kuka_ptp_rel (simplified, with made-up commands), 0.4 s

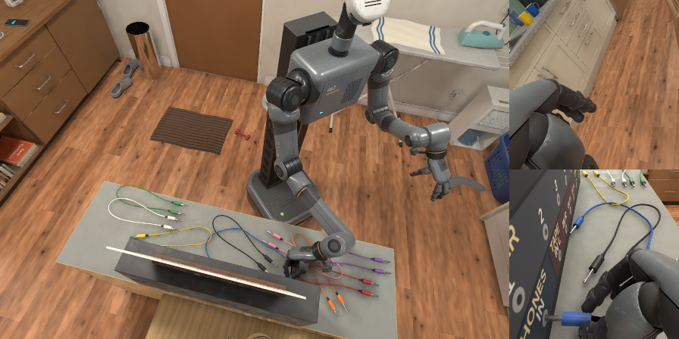R joints 20 5 2 74 -35 -107 158, 530 -424 40, 37 -42 -83, -86 -49 -14, 1, tips 17 34 123, 24 58 125, 6 45 63, -14 43 56. L joints 9 17 -17 125 4 -93 26, 524 188 165, 0 0 -100, -100 0 0, 96, tips 17 13 122, 29 -106 123, 6 -107 125, -18 -107 121. Torso joints 714. Base. Camera 609 -681 1076, -43 30 -85, 50 86 5

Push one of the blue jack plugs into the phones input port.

R: PTP_REL {A1 0.53, A2 0.13, A3 0.10, A4 -0.77, A5 0.14, A6 0.19, A7 0.11}
R: GRIP(0.0)
R: SET_thumb({thumb_x 2.4, thumb_y 14.4, thumb_z -6.9})
R: SET_index({index_x -1.1, index_y -12.7, index_z -7.5})
L: PTP_REL {A1 0.06, A2 -0.01, A3 0.00, A4 -0.10, A5 0.01, A6 0.02, A7 0.00}
